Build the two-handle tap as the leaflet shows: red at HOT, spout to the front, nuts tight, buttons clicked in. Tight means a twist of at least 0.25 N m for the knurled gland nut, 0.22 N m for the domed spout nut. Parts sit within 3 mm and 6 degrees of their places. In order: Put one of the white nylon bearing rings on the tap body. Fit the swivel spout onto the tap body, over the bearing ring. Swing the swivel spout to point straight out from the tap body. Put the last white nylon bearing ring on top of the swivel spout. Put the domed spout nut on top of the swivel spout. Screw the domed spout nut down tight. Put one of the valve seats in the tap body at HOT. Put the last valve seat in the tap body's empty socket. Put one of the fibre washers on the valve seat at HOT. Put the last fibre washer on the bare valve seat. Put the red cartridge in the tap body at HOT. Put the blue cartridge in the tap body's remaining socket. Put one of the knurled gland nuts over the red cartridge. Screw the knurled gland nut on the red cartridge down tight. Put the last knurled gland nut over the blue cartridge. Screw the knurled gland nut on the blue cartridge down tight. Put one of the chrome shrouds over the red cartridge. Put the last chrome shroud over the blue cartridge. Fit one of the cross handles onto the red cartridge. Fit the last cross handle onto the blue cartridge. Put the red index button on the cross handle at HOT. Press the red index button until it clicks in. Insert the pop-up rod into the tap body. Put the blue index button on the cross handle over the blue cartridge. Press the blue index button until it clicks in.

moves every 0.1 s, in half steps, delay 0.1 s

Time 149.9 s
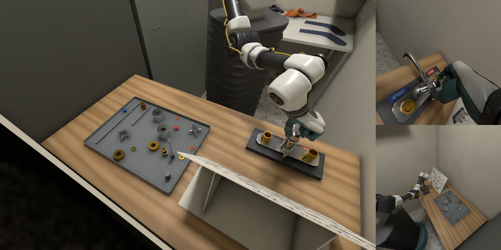C550 R587614339501600500599499489020t517523625i515571625m506545569r490542562l478541556e551573417

R501498502t485502500i513498500
Rt481507500i518493500
Rt486510500i514491500
Rt495510499i505491499
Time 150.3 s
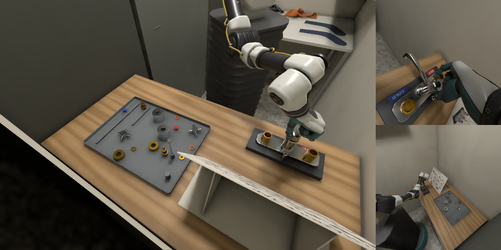C550 R587614339501600500599499489014t498527625i533567625m506545569r490542562l478541556e551573417

Rt505512499i496489498
Rt510513499i493487497
Rt511508500i493490498
Rt511507500i494491498
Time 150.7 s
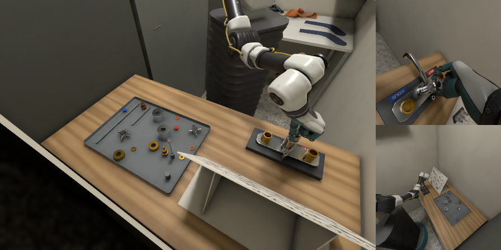C550 R587614339501600500599499489005t499533624i531561625m506545569r490542562l478541556e551573417

Rt512507499i493492497
Rt512507498i492492496
Rt514508498i492492496
Rt514509497i492491496
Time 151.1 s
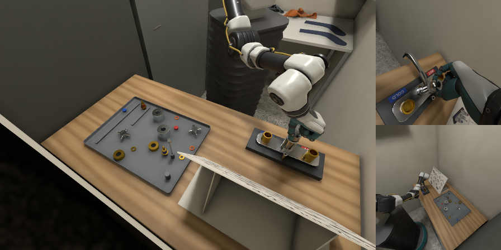C550 R587614339501600500599499489010t503529625i527565625m506545569r490542562l478541556e551573417

Rt514511497i493490497
Rt512512497i493489497
Rt510513496
Rt504500500i496501500
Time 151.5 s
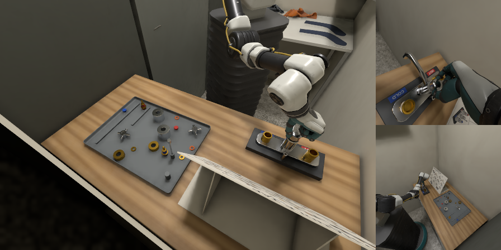C550 R587614339501600500599499489016t514526625i517568625m506545569r490542562l478541556e551573417

Rt502497500i498503500
Rt501495500i499504500
Rt497497500i503503500
Rt489500500i511500500
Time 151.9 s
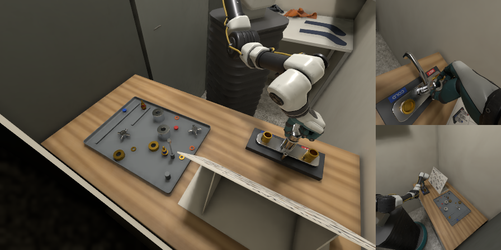C550 R587614339501600500599499489022t516522625i515573626m506545569r490542562l478541556e551573417

Rt482505500i517495500
Rt482509499i516492499
Rt491510499i509491499
Rt501511500i499490499
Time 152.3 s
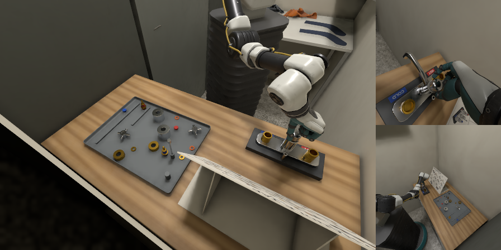C550 R587614339501600500599499489011t496529624i534565625m506545569r490542562l478541556e551573417

Rt509513500i493488498
Rt510512499i492488497
Rt511508499i494491497
Rt512507499i494492497
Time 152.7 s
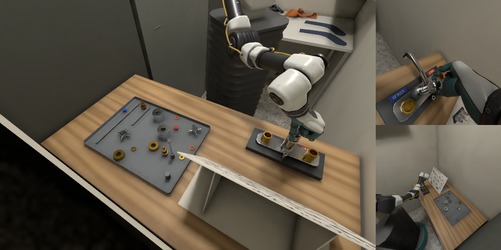C550 R587614339501600500599499489005t498533625i531562625m506545569r490542562l478541556e551573417

Rt513507499i493492497
Rt513508498i492492496
Rt513509497i491492496
Rt513510496i492491496
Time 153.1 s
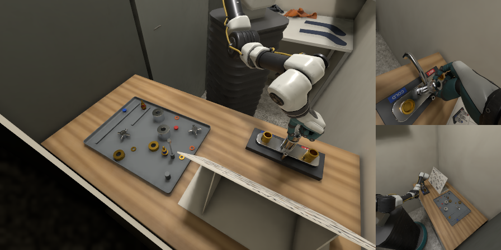C550 R587615339501600500599499489012t505528625i526565625m506545569r490542562l478541556e551573417

Rt513512497i493489497
Ri495488497
Rt509514496
Rt503498500i498503500
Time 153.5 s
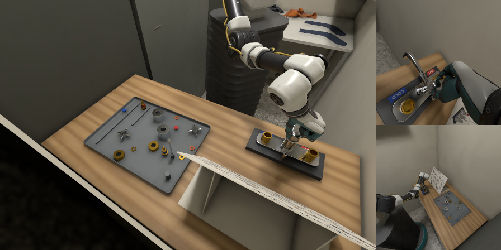C550 R587615339501600500599499489015t515526625i515568625m506545569r490542562l478541556e551573417

Rt502495499i499505500
Rt499495500i501505500
Rt491498500i507502500
Rt484503500i515497500
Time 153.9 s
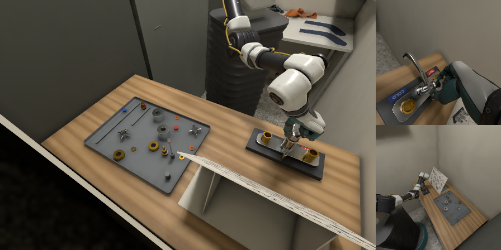C550 R587614339501600500599499489022t516522624i515573625m506545569r490542562l478541556e551573417

Rt481508500i517492500
Rt487509500i512491500
Rt497511500i503490499
Rt507513499i496488498
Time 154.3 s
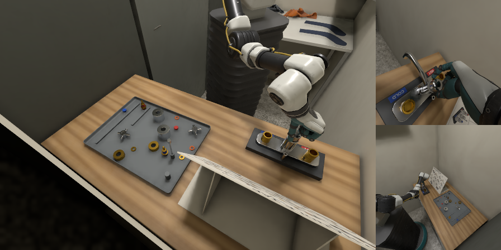C550 R587614339501600500599499489011t496528625i533565625m506545569r490542562l478541556e551573417

Rt510513499i492487497
R501498504t511508500i493491498
Rt511507500i493491497
Rt512507499i493492497
